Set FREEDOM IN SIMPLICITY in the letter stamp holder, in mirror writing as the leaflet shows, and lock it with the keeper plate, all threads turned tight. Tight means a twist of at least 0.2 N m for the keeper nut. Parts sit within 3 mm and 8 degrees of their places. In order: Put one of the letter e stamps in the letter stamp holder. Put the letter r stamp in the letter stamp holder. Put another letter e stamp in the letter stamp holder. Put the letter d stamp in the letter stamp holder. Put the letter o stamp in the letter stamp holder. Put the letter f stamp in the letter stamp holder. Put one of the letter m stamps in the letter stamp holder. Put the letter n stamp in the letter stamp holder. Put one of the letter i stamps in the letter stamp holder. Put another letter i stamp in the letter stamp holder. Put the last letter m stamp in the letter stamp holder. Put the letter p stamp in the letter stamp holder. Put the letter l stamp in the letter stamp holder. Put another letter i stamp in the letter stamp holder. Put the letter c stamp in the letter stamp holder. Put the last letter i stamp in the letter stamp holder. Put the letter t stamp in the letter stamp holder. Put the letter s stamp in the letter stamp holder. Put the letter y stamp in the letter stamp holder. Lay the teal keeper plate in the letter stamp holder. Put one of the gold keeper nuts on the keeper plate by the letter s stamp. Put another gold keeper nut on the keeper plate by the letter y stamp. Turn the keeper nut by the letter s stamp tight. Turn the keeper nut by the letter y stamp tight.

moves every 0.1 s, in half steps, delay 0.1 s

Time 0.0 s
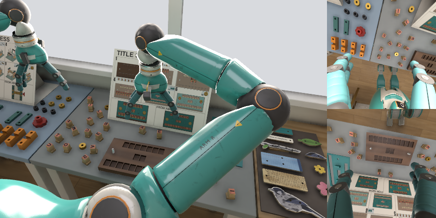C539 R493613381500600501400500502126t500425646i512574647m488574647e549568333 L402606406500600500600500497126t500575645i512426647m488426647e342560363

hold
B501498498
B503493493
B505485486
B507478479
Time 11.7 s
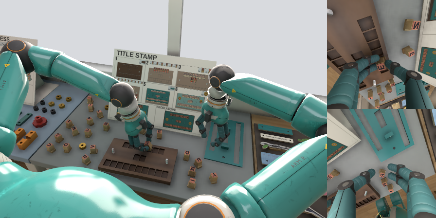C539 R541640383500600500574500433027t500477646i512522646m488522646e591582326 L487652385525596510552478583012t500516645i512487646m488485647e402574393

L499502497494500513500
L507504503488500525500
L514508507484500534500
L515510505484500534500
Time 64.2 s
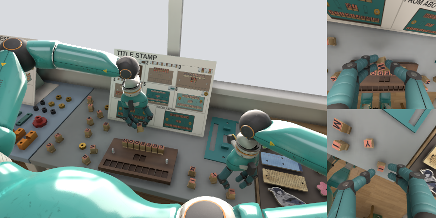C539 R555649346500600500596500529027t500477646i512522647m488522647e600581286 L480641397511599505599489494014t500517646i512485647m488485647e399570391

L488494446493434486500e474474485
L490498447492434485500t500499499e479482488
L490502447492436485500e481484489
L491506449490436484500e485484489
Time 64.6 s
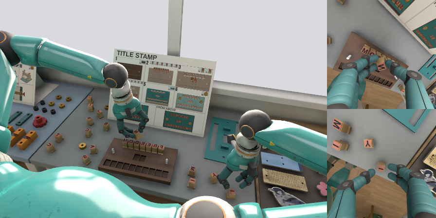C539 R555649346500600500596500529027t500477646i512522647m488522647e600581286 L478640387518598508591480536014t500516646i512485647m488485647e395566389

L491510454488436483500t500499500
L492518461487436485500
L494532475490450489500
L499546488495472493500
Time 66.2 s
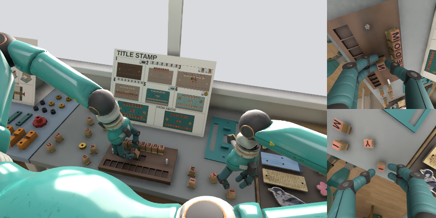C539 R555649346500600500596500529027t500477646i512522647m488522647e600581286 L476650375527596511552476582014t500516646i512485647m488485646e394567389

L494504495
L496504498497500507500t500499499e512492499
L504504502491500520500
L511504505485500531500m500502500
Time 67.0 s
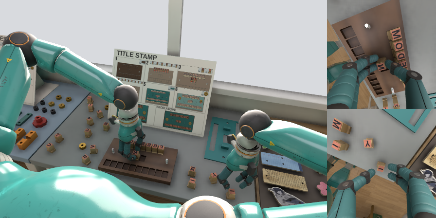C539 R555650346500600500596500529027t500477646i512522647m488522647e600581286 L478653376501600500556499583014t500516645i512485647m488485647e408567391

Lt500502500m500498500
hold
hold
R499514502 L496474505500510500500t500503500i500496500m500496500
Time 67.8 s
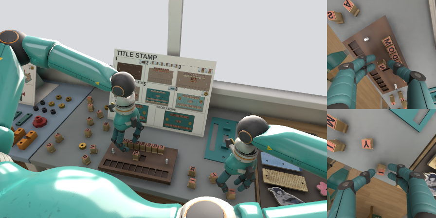C539 R555655346500600500595500530027t500477646i512522647m488522647e600582288 L472645381500600499573500568027t500523645i512478647m488478647e402566390

R498516499t500504500i500496500m500497500 L412492578500552500500e408516485
R500508500t500505500i500495500m500496500 L411496579500550500500e417520483
Rt500504500m500496500 L412502578502548501500
Rt500501500i500499500m500499500 L411506579502548501500
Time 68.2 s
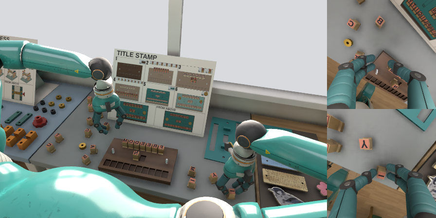C539 R555658346500600500595500530018t500483645i512517647m488518646e600582289 L450643400501600500595499531027t500523645i512478647m488478647e378571386

Rt500509497i500493498m500493498 L409508579501550503500
R500500500t500501500i500498500m500498500 L413512576501552503500
Rt500505498i500496499m500496499 L419520572502554501500e461518484
Rt500508497i500494498m500492498 L437526558500554500500
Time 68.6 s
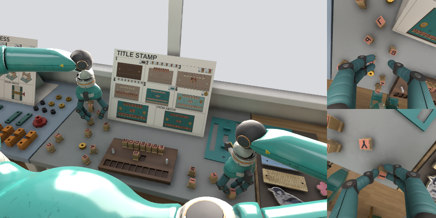C539 R555658346500600500595500530013t500485645i512514646m488516646e600582288 L432646417500600500600500492027t500523645i512478647m488478647e366576382

Rt500509496m500492497 L454528540500550500500
Rt500508497 L477520520502532501500
Rt500505499i500499500m500493498 L493506505
Rt500503500i500501501m500494499
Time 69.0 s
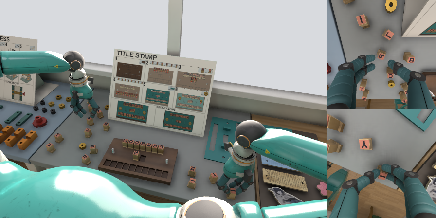C539 R555658346500600500595500530007t500488644i512508644m488516646e600582289 L425650423500600500595500469027t500523645i512478647m488478647e364579381

Rt500502500i500502501m500495499
R500496500t500499500i500504501m500497499
R500468500500502500500i500504501
R495438502500508500500t500499500m500498499
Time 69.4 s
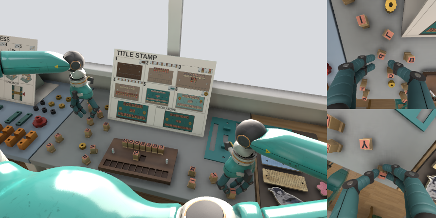C539 R555655346500600500596500529011t500486645i512512645m488516646e600582288 L426650423500600500595500469027t500523645i512478647m488478647e364579381

R473436509503530504500i500502501
R450450521505552507500t500501500
R428466530506560510500t500502499m500498499
R417476536506562510500e493500581
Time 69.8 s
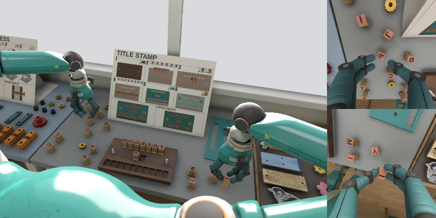C539 R545643350496600505600504497012t500485645i512514646m488516646e600581294 L426650423500600500595500469027t500523645i512478647m488478647e364579381

R409484538504562511500
R403486540503564512500i500499500
R402492542503564512500t500503499i500498499m500496499
R402496542505564513500t500504499e460498603
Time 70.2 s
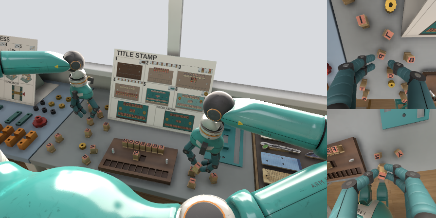C539 R524640359491599510587513452012t500486645i512513646m488516646e595581317 L426650423500600500595500469027t500523645i512478647m488478647e364579381

R402498542504564515500e452494597
R403500540501562516500t500503499e445494591
R406504539500562518500t500502500
R411508537499562520500t500501500i500501500m500497499
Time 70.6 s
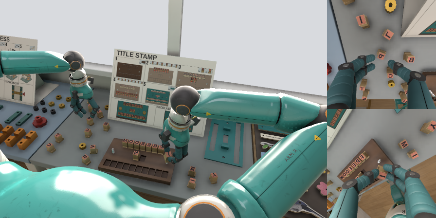C539 R502640368486598516553521418010t500486645i512512645m488516646e583581338 L426650423500600500595500469027t500523645i512478647m488478647e364579381

R423514532499562520500
R434522526499560520500t500500499i500502501m500498500
R462536515500540513500t500499500
R486544507499520506500
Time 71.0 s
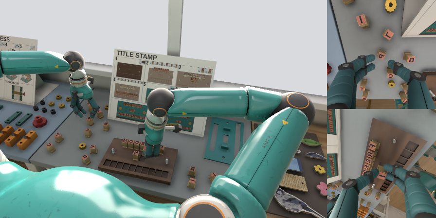C539 R488645374481596522514525404012t500485645i512513646m488516647e573584349 L425650423500600500595500469027t500523645i512478647m488478647e364579381

R497530501500508504500t500501500
Rt500502500m500498499
hold
hold
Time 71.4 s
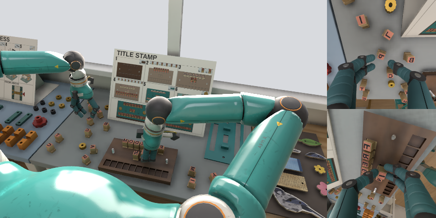C539 R488649374480595523510525404012t500485645i512514646m488516646e573587350 L426650423500600500595500469027t500523645i512478647m488478647e364579381

R499502502498494499500t500501500m500499500
R496506503498490499500
R496508503
R500508500e500498500
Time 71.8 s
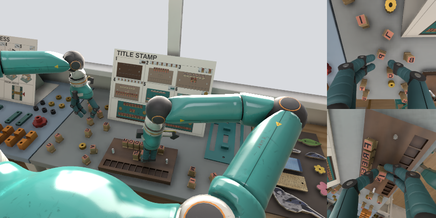C539 R487650374480596521514524404013t500485646i512514646m488516647e573588350 L426650423500600500595500469027t500523645i512478647m488478647e364579381

R503504495
R503502493498500499500
R500502500489500490500i500501500
R495504506478500481500
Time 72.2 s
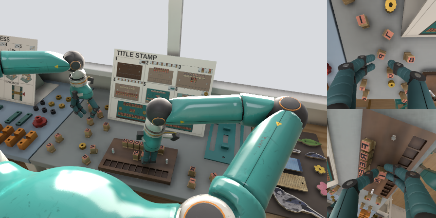C539 R488651373482597518515520403013t500485646i512514646m488516647e572587351 L426650423500600500595500469027t500523645i512478647m488478647e364579381

R489506510472500475500
R488508512470500475500t500500499m500499500
R492506507481500484500t500500499m500499500
Rt500499500m500501500
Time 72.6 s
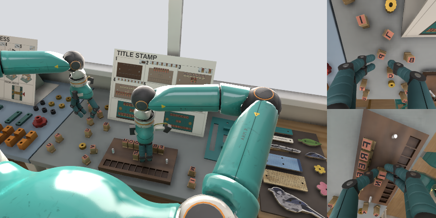C539 R486653375498600500517500401013t500485645i512515646m488516647e561586358 L425650423500600500595500469027t500523645i512478647m488478647e364579381

Rt500498501i500502500m500502500
Rt500496501i500503500m500504500
Rt500497500m500503500
Rt500497500m500501500
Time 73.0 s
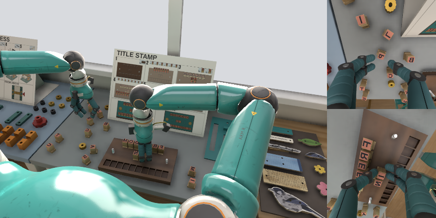C539 R486653375499600499517499401019t500482646i512517646m488519647e560586359 L426650423500600500595500469027t500523645i512478647m488478647e364579381

hold
hold
Ri500501501
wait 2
R509472495500488500500t500497500i500504500m500503500
R522448486500476500500
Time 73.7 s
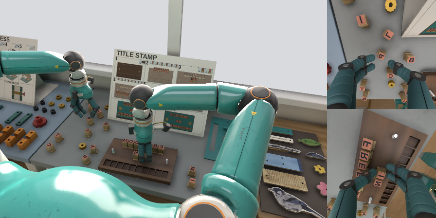C539 R487650375499600499520499402022t500480646i512519647m488519647e561585358 L425650423500600500595500469027t500523645i512478647m488478647e364579381

R553452468500466500500
R581472450501458498500e575480440
R596490442501456498500
R596500442500456500500
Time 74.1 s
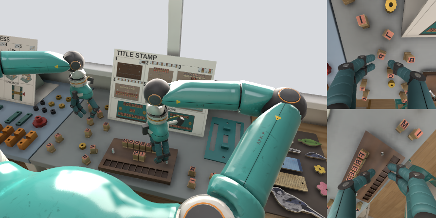C539 R503643365499600500548501412028t500477646i512522647m488522647e576581346 L426650423500600500595500469027t500523645i512478647m488478647e364579381

R596508444498456499500
R590518446499458497500
R572528457499460497500
R548532470498464499500
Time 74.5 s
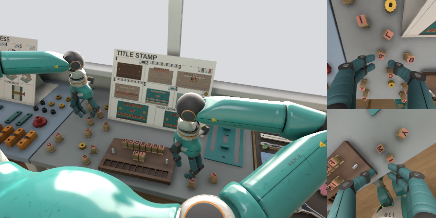C539 R522647354500600500573500432028t500477646i512522647m488522647e591584326 L426650423500600500595500469027t500523645i512478647m488478647e364579381

R525520485500478500500
R506506496500492500500
R500500500
hold
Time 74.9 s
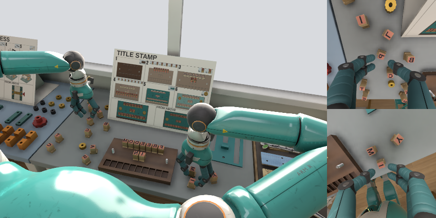C539 R525650352500600500580500440028t500477646i512522647m488522647e594585322 L425650423500600500595500469027t500523645i512478647m488478647e364579381

R500502500
R499512502500504500500
R501524503e495504506
R501528503498502499500
R499526502500502500500t500502499i500499499m500498499
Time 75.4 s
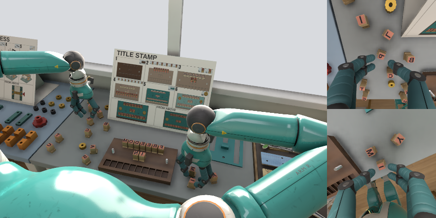C539 R525653352500600500579500438028t500477646i512522647m488522647e593586323 L426650423500600500595500469027t500523645i512478647m488478647e364579381

R500522500t500501500i500498500
R501516498t500501500
Rm500499500
R500502500
